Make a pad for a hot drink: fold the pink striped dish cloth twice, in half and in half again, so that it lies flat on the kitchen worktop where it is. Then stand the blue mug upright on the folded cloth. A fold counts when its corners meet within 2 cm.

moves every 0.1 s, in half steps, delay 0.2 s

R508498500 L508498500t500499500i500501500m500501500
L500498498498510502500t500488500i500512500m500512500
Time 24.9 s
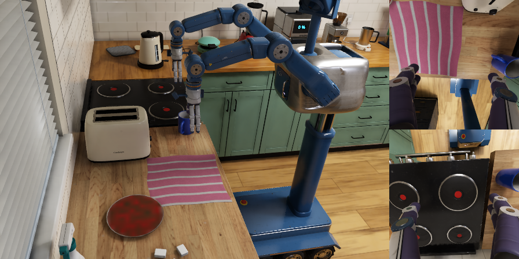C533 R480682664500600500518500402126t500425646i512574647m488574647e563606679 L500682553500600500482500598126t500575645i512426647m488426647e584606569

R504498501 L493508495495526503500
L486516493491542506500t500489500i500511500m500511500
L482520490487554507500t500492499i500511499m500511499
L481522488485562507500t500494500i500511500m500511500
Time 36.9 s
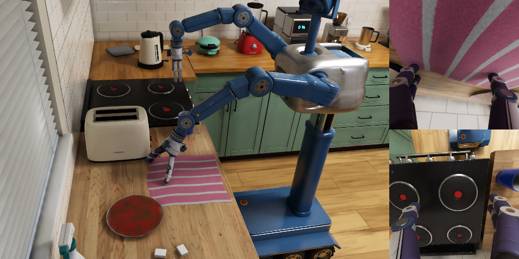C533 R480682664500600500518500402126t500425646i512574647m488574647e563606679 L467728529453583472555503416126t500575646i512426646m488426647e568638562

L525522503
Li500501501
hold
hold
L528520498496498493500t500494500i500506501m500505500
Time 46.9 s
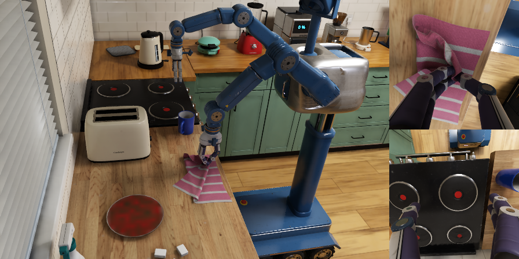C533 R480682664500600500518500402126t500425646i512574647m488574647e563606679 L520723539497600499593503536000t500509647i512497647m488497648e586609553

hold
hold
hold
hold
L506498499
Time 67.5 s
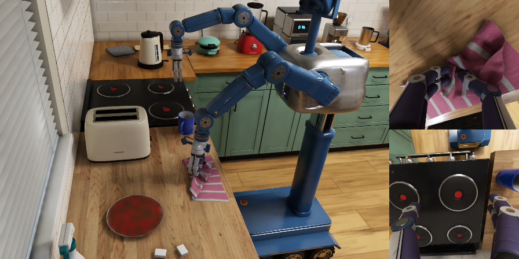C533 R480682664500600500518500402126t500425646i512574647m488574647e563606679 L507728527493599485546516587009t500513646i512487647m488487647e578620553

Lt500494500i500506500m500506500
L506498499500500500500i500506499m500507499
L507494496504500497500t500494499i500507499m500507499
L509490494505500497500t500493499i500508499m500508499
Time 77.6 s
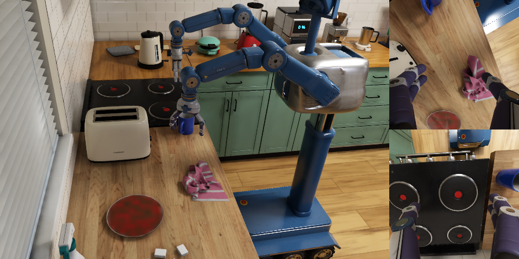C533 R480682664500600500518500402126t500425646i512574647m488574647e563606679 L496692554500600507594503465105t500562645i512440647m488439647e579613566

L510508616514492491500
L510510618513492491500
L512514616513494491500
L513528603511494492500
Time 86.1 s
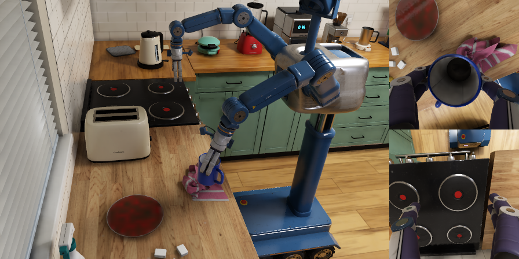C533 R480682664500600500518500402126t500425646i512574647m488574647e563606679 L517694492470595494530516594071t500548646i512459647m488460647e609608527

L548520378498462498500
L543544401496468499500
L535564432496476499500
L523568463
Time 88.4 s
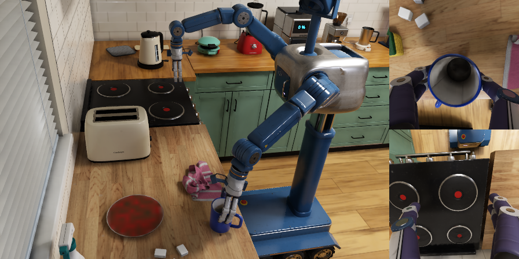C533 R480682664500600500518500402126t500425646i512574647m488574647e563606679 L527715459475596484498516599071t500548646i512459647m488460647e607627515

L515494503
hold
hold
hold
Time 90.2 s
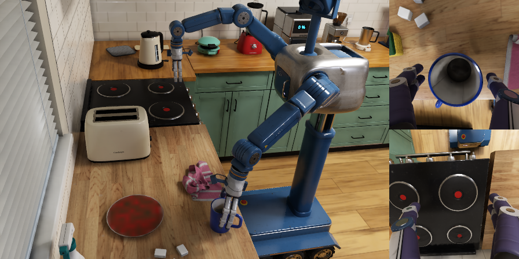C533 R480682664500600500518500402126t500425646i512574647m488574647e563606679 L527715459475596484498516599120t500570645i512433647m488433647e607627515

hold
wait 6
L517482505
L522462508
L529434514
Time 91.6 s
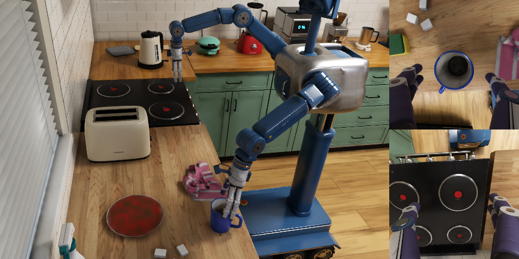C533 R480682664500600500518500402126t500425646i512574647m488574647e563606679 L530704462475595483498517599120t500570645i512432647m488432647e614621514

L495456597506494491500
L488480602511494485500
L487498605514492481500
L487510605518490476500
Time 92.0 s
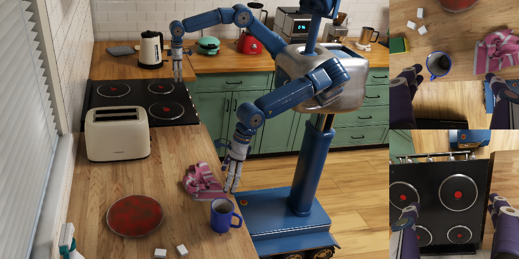C533 R480682664500600500518500402126t500425646i512574647m488574647e563606679 L529690478478596484496515599120t500570645i512432647m488432647e619610520

L488512599518490476500
L489510584516492480500
L494508562514494487500
L501504535
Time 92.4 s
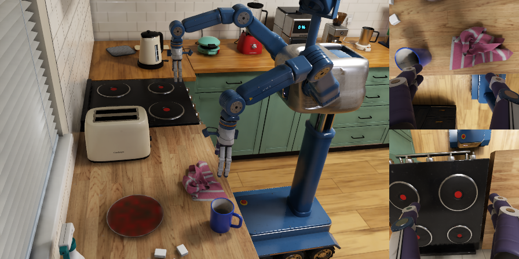C533 R480682664500600500518500402126t500425646i512574647m488574647e563606679 L525691499494600493492506599120t500570645i512432647m488432647e606605531

L505500513504498497500
hold
L508498498
hold
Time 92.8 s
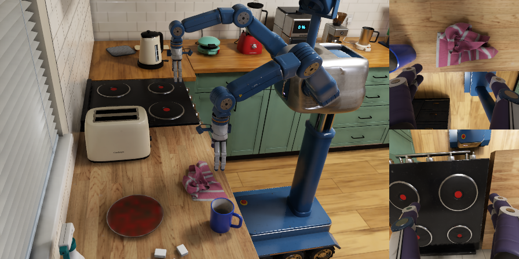C533 R480682664500600500518500402126t500425646i512574647m488574647e563606679 L523692508500600499490501599120t500570645i512432647m488432647e600606536

L501512516500494500500
L494532540500488500500
L485556564498482500500
L478574580498478500500
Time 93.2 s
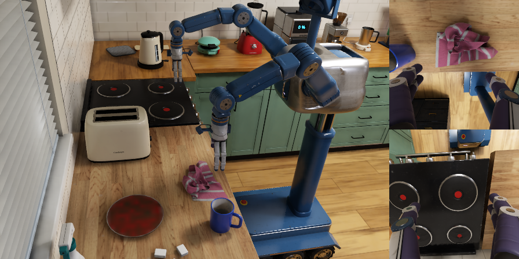C533 R480682664500600500518500402126t500425646i512574647m488574647e563606679 L523693509500600500488500599120t500570645i512432647m488432647e600606537

L481590575500478500500
L487598556500484502500
L496590529500490502500
L504572509
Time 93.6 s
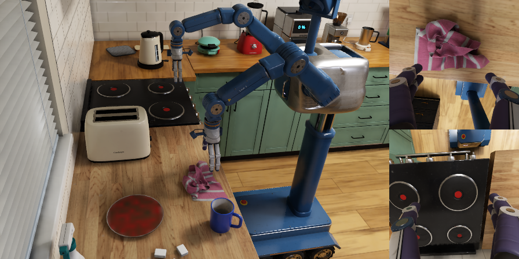C533 R480682664500600500518500402126t500425646i512574647m488574647e563606679 L517711526501600499473501596120t500570645i512432647m488432647e588610547

L506542499
hold
L506498499
hold
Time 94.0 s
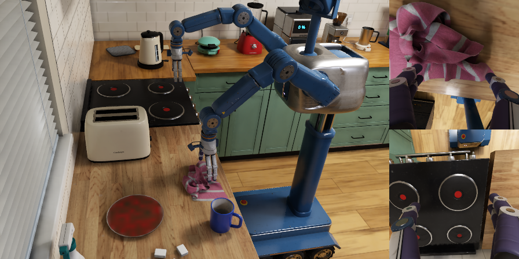C533 R480682664500600500518500402126t500425646i512574647m488574647e563606679 L517724528501600499471501596120t500570645i512432647m488432647e584615547

hold
hold
hold
L505498497
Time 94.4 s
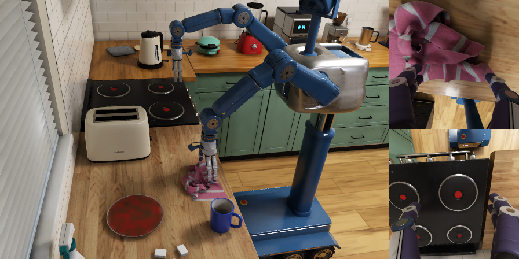C533 R480682664500600500518500402126t500425646i512574647m488574647e563606679 L517724528500600499471501596120t500570645i512432647m488432647e584615547

hold
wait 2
L506500499501498494500
L508504500501496485500
L509508502504494481500
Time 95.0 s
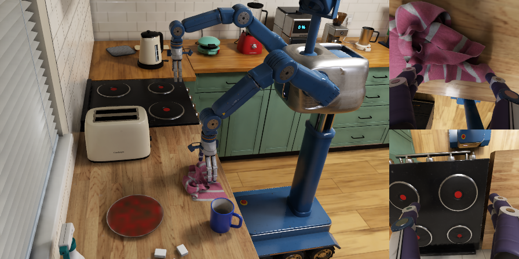C533 R480682664500600500518500402126t500425646i512574647m488574647e563606679 L517724528500600499471501596120t500570645i512432647m488432647e584615547

L509510502504494481500
L508510500504494481500
L508510500503494483500
L508508500502496489500
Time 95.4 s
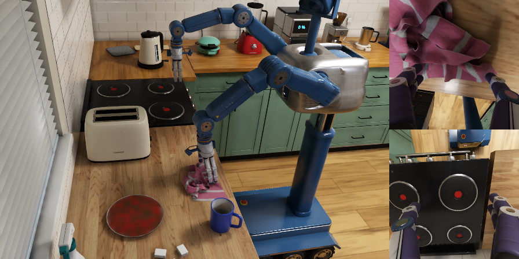C533 R480682664500600500518500402126t500425646i512574647m488574647e563606679 L517726528514599503467502595120t500570645i512432647m488432647e580621548

L509508502
L508508500500500498500
L508510498
L508496500
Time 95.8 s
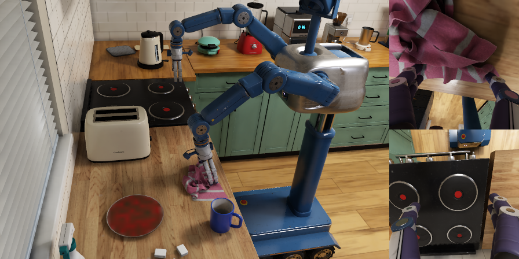C533 R480682664500600500518500402126t500425646i512574647m488574647e563606679 L518728529520598505466503594120t500570645i512432647m488432647e577627549

L508496500t500499501
hold
hold
Lt500499500
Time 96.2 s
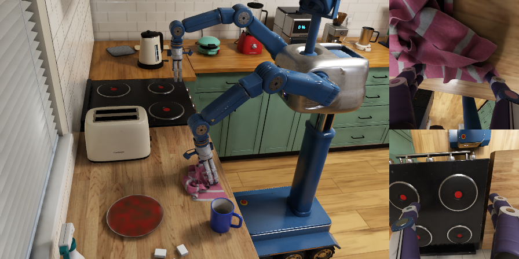C533 R480682664500600500518500402126t500425646i512574647m488574647e563606679 L518728529521598505466503594120t500570645i512432647m488432647e576628549

hold
hold
R506498501 L506500499
hold
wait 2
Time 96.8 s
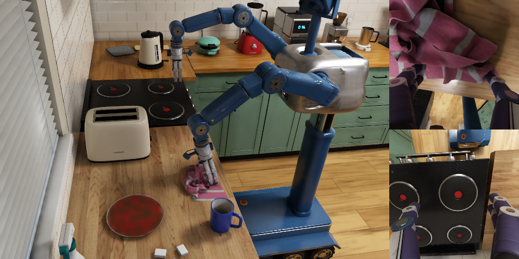C533 R480682664500600500518500402126t500425646i512574647m488574647e563606679 L518729529521598505466503594120t500569645i512432647m488432647e576628549

hold
L508502498
L506504501496498501500
L504504509496500501500t500499501
L500504520496502499500
L497504535498506498500
L495506546498508498500
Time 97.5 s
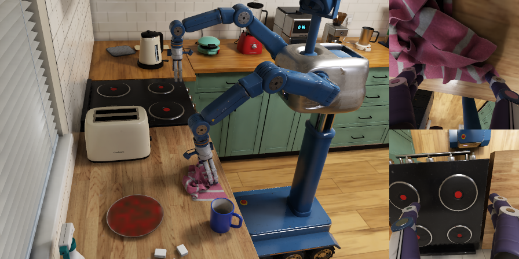C533 R480681664500600500518500402126t500425646i512574647m488574647e563606679 L518729529520598504466503594119t500569645i512432647m488432647e576627549

L495506554498508498500
L494506560498508498500
L494504560496510499500t500502500
L492504561496510499500
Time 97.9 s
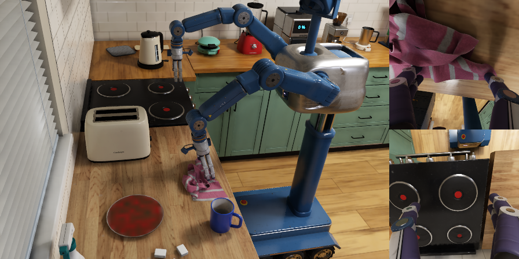C533 R480681664500600500518500402126t500425646i512574647m488574647e563606679 L515728537520598504470502595118t500568646i512432647m488432647e574627555

L492506561498508498500t500502499
L492506561498508498500t500502499
L494506560498508498500
L494504562498510498500
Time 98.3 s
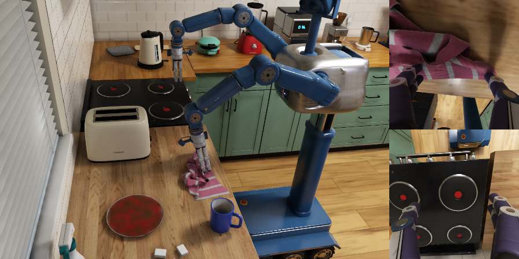C533 R480681664500600500518500402126t500425646i512574647m488574647e563606679 L512728551520598502477503597119t500568646i512432647m488432647e572626565

L496504562498510498500t500502500
L499504564498510500500
L501504565498510500500t500502500
L503504563498510498500
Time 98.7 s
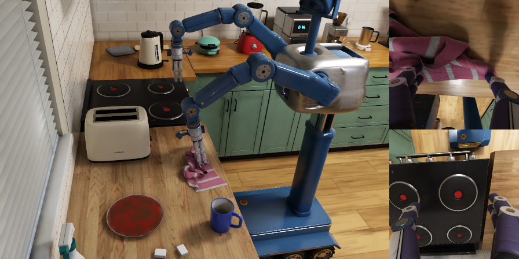C533 R480681664500600500518500402126t500425646i512574647m488574647e563606679 L510728563521598500484503599119t500569646i512432647m488432647e570626574

L505504564498510498500t500502499
L507504564498510498500
L509504565498510500500
L511504563498510500500
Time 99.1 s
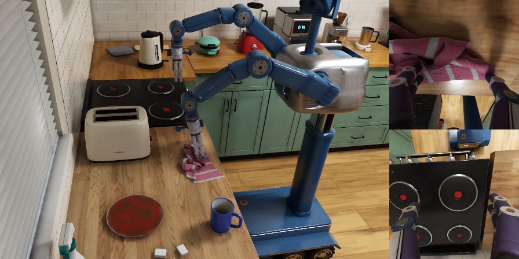C533 R480681664500600500518500402126t500425646i512574647m488574647e563606679 L509728573521598499489503599120t500569646i512432647m488432647e570627580

L515504564498510500500
L514504560498510498500t500501500
L513504552500508498500
L512504540500506498500t500501501
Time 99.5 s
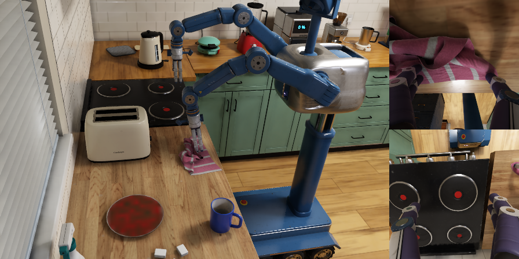C533 R480681664500600500518500402126t500425646i512574647m488574647e563606679 L510729585520598497495504600121t500570645i512432647m488432647e571626589

L512504526
L509504514498502500500
hold
Lt500501500
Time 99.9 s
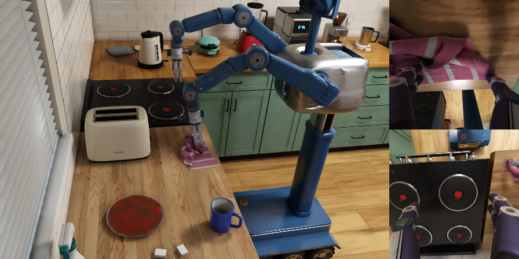C533 R480682664500600500518500402126t500425646i512574647m488574647e563606679 L511728593521598497499503600121t500570646i512432647m488432647e571626594

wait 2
L508504500496500499500
L507504496493500497500t500500499
L506504491491496498500
L505502483489492498500
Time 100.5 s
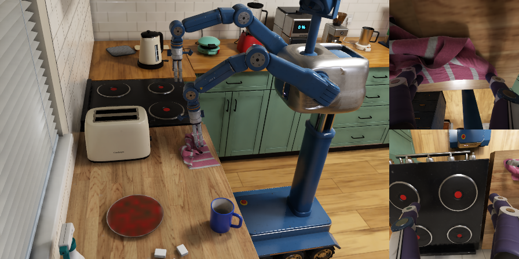C533 R480681664500600500518500402126t500425646i512574647m488574647e563606679 L511728593521598497499503600121t500571646i512432647m488432647e572626594

L505500476492490500500t500496501
L505502474494488501500t500494502
L505502476496488501500t500493503
L507502482498492498500t500492503
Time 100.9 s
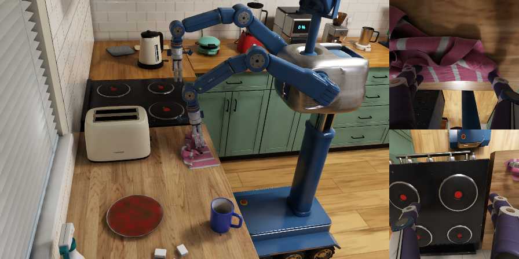C533 R480682664500600500518500402126t500425646i512574647m488574647e563606679 L511728589522597494493507600124t500574643i512432647m488432647e571627593

L506504491498496498500t500492503
Lt500492503
L506504499t500492503
Lt500491503
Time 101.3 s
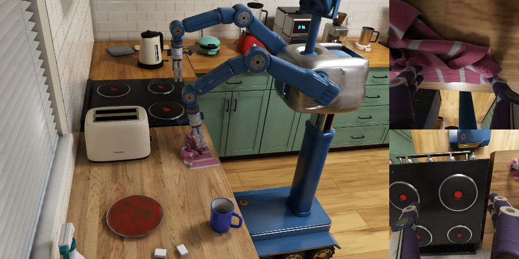C533 R480681664500600500518500402126t500425646i512574647m488574647e563606679 L510728586522597496488507599122t500572645i512432647m488432647e571626590

R505500497t500504500i500496500m500496500 L506502499
R509508482497506496500t500512500i500488500m500488500 L508482500t500491503
R513516465494512491500 L511458502496504501500t500491502
R517520462494514489500t500510499i500489499m500489499 L509454502500526502500t500498500
R520518467494512491500t500507499i500490499m500490499 L508462500506550501500t500504499
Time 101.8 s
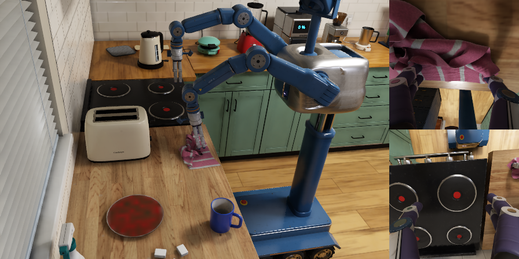C533 R480683662502600499515498401116t500432646i512566647m488566647e563606679 L511726586522597495488508599116t500565647i512432647m488432647e571626590

R522518467496512491500t500506500i500489500m500489500 L509472496510564500500t500506498
R525520460496512491500t500506500i500488500m500488500 L509472492513568502500
R527524454496512491500t500506500i500487500m500487500 L508472490515568501500t500503499
R529526453496510491500t500507500i500488500m500488500 L508470488513568502500
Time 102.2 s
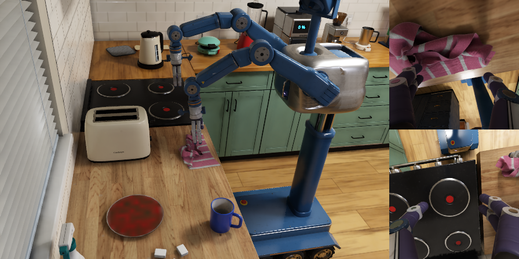C533 R482686654508600495506494400095t500442645i512553646m488553646e561610675 L511719585519598493523503597118t500567646i512432647m488432647e574619592

R530526457496510489500t500508500i500488500m500488500 L508472488513568502500
R529524463496510489500t500509500i500488500m500488500 L508476488513568502500
R530524465496512489500t500509500i500488500m500488500 L508480488513568502500
R532526467496512489500t500509500i500495500m500495500 L508482488513568503500
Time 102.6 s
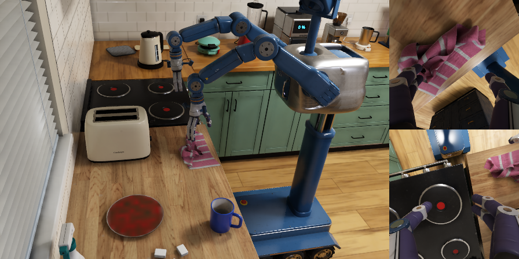C533 R485689644513599491498491400072t500450646i512539647m488539647e560613670 L512713582514599494566495575120t500569645i512432647m488432647e578614591

R532526469496510489500t500509500i500495500m500495500 L509484486513568502500
R534528466495512487500t500512500i500496500m500496500 L511484483513570502500
R537530464497512486500t500512500 L512486481509568502500
R541536463497514484500t500506499i500494499m500494499 L514486479505568505500
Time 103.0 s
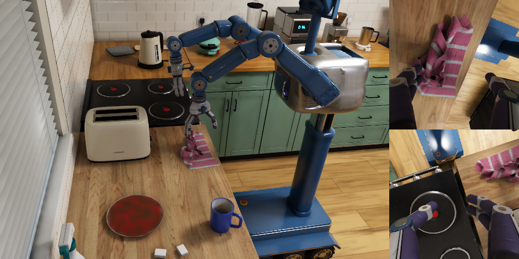C533 R487693636517598487489488401053t500461646i512531647m488531647e559617667 L512710579510599497594491534120t500569645i512432647m488432647e580609589

R543538461496514482500t500503500i500499500m500499500 L517488474505568505500
R545538462498514482500t500507499i500495499m500495499 L519490472505568503500
R547540462498514482500t500502500i500502500m500502500 L520494469503568504500
R549542461498514482500 L520498467503570505500
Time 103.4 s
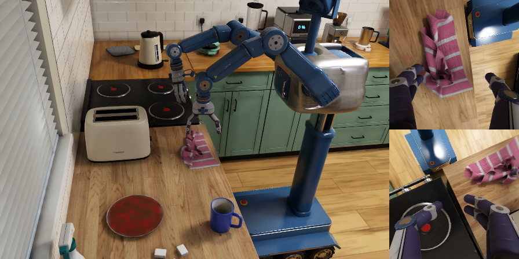C533 R491697626524596482478487403040t500469645i512526646m488526646e557622663 L515708573506600497599494486120t500569645i512432647m488432647e584605586

R549544459496514482500 L520500467505570505500
R551546459496514482500 L521502471503568505500
R552548463498514482500 L517506474503568505500
R552550467498514482500 L516512476503566504500
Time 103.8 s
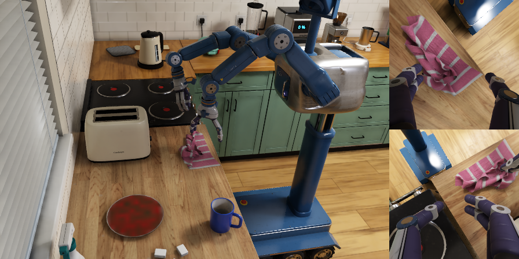C533 R495703616530593477468487406039t500471645i512528646m488528646e556627659 L518708566501600499580498440120t500569645i512432647m488432647e587601580

R550556473499510486500 L514538479502548502500
R549562480500506490500 L512564481500528502500
R548560486 L510570488500512502500
R542550494501502496500 L507556494
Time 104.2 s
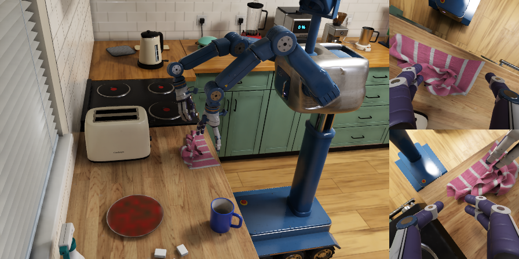C533 R500712607534590473459488409040t500471645i512528646m488528646e556633655 L520714561498600501550502414120t500569645i512432647m488432647e588600573

R535532503 L504532499
R532516508
hold
hold
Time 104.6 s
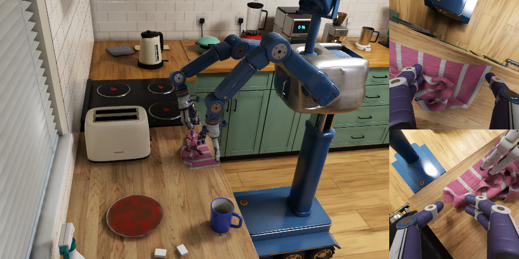C533 R503719604534590472458488410040t500471645i512528646m488528646e557636653 L521724560498600501548502412120t500569646i512432647m488432647e583606570

hold
hold
hold
R529508510 L505498503
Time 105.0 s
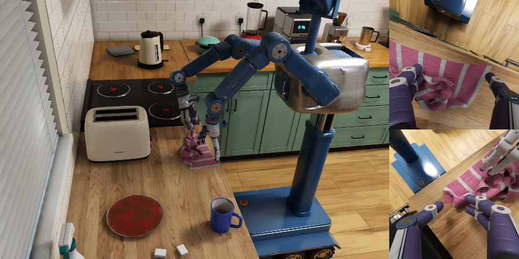C533 R503719604534590472458488410040t500471645i512528646m488528646e557635652 L521724560498600501548502412120t500569646i512432647m488432647e583606570

hold
R529508510
hold
hold
R530512506496486501500t500504500i500496500m500496500
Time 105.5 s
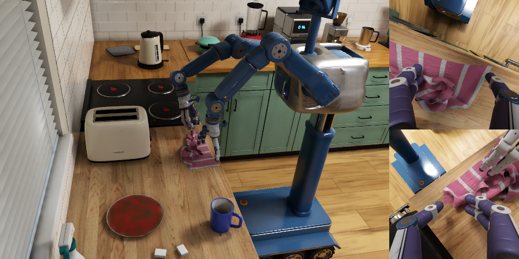C533 R503719604534590472458488410040t500471645i512528646m488528646e557635652 L521724560498600501548502412120t500569645i512432647m488432647e583606571

R535516503491474506500
R536518499488468511500
R534520497487472509500t500504500i500496500m500496500
R530526498491478506500t500504501i500496501m500496501
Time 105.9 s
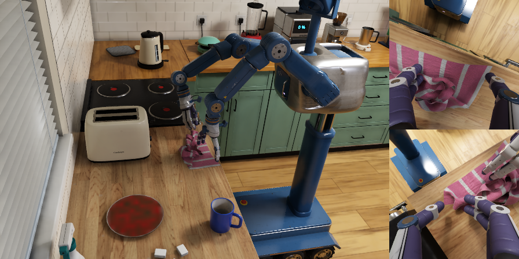C533 R505720603534590472467484407035t500474645i512526646m488526646e558634652 L521724560498600501548502412120t500569646i512432647m488432647e583606571

R523528501495486503500
R519520502t500500501i500501500m500501500 L502498502
R515508501500498500500t500507498i500494499m500494499
Rt500502500i500499500m500499500
